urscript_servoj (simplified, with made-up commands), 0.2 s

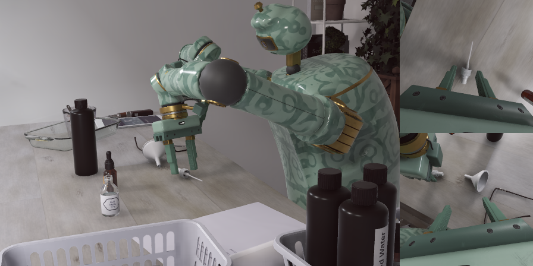R joints 129 38 -78 130 -112 92 20, 450 -47 97, 32 38 -87, 76 -65 0, 74. L joints 137 25 -105 107 156 -117 56, 471 125 26, -12 23 -97, 86 50 1, 45. Torso joints 139. Camera 559 1379 415, -10 -97 -24, -99 11 -3
right: servoj([2.2469, 0.6588, -1.3593, 2.2737, -1.9509, 1.6107, 0.3534])
right: rq_move(84)
left: servoj([2.3904, 0.4405, -1.8329, 1.8715, 2.7231, -2.0432, 0.9801])
left: rq_move(151)
set_torso([0.139])

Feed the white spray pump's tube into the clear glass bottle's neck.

left: servoj([2.3704, 0.4422, -1.8346, 1.8816, 2.6945, -2.0266, 0.9813])
